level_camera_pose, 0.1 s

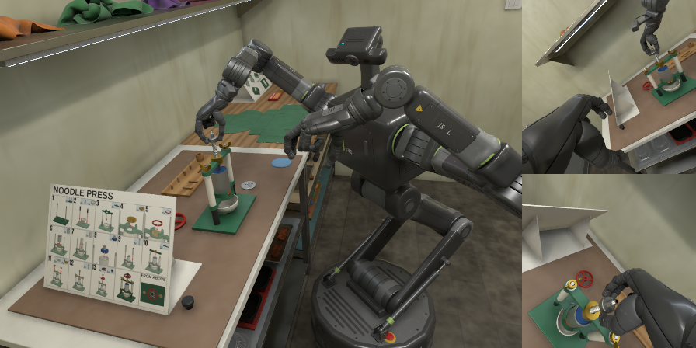R -198 435 1059, 1 100 0, -100 1 -1, 26, tips 13 26 124, 24 67 126, 6 67 125, -10 40 61, -21 39 56. L 73 352 699, -29 95 8, 93 30 -24, 66, tips 15 -6 124, 24 -87 125, 7 -88 125, -10 -41 66, -21 -39 60. Base. Camera 736, -5 48 88, 99 10 0
R451609515501600500400501499026t500500500i500500500m500500500r500500500l500500500 L518588425471595508593530476066t500500500i500500500m500500500r500500500l500500500 B500500500

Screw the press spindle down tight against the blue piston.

R450609515501600500410501456030t501498500i500503500m500502500l501500500 L518588425471596507593530476066
